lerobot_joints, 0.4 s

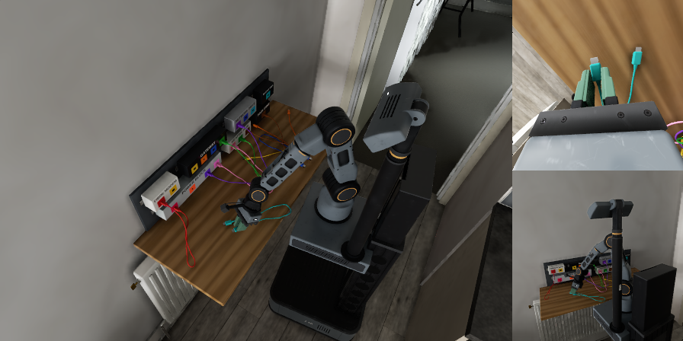R joints -38 8 133 26 15 -39, 360 265 987, 26 35 -90, 80 -60 0, 15. Torso joints 528. Base. Camera 33 859 2099, 26 -59 -76, -91 -40 0
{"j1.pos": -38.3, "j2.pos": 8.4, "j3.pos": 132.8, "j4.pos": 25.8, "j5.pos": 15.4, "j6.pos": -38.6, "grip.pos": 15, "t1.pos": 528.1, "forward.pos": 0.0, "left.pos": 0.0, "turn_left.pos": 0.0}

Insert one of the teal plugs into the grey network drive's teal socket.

{"j1.pos": -37.1, "j2.pos": -5.3, "j3.pos": 127.6, "j4.pos": 7.0, "j5.pos": 32.6, "j6.pos": -14.4, "grip.pos": 0, "t1.pos": 528.1, "forward.pos": 0.0, "left.pos": 0.0, "turn_left.pos": 0.0}
